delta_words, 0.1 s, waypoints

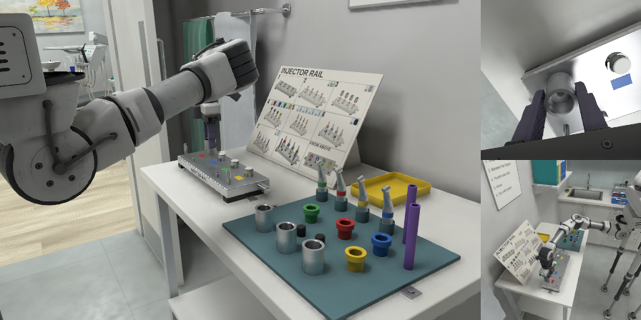R -104 305 1087, 0 100 0, 31 0 -95, 35. Base. Camera 370, -1 32 95, 100 5 0

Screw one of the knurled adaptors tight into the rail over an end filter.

R up 1 cw 1 close 10 B500500500
